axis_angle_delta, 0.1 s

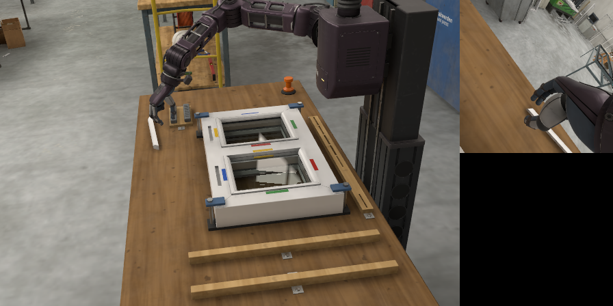R 591 -111 965, -16 -4 -99, 95 27 -17, 29, tips 13 19 104, 20 60 106, 6 60 106, -8 33 55, -18 33 50. Base. Camera 510 1308 1675, -7 -85 -52, -99 11 -5

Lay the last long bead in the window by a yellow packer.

position: 2.9 -6.2 0.0; rotation: -0.09 -0.06 -0.99 4.0; gripper: 2.9; thumb: 0.0 0.0 0.0; index: 0.0 0.0 0.0; middle: -0.1 0.0 0.0; ring: 0.0 0.0 -0.1; little: 0.0 0.0 0.0
base: 0.0 0.0 0.0
